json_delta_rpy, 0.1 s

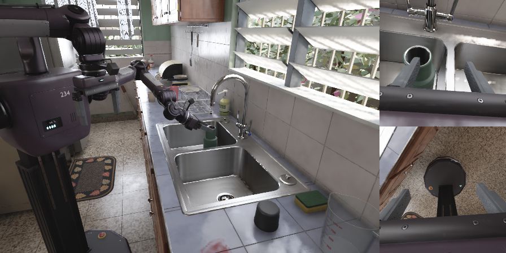R 375 -4 333, 0 0 -100, 0 -100 0, 110. L 470 537 106, 63 60 -49, 71 -70 6, 74. Camera 929 -416 569, -47 79 -40, 86 51 0

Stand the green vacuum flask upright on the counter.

{"right": {"position": {"x": 0.0, "y": 0.1, "z": 0.0}}, "left": {"position": {"x": -11.8, "y": 5.8, "z": -4.8}, "rotation": {"roll": 0.9, "pitch": -1.1, "yaw": -1.3}}}
